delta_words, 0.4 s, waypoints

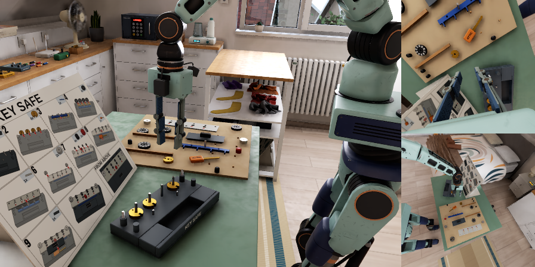R -65 362 798, 0 100 0, 90 0 -44, 39. Base. Camera 476, 2 40 92, 100 -5 0

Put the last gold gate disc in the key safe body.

R left 11 down 34 away 60 ccw 3 B500500500
